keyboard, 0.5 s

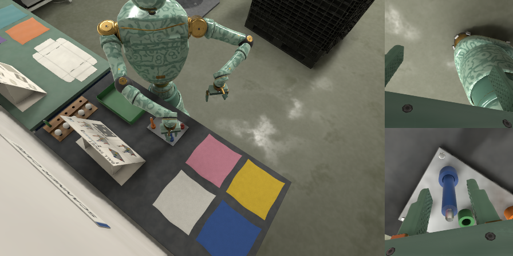R -84 1147 564, -1 100 1, -99 -1 -17, 46. L 199 1127 829, 0 100 0, -99 0 -16, 110. Base. Camera 1227, 3 88 47, 100 -4 0

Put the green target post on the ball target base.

R> a1 r36 w1
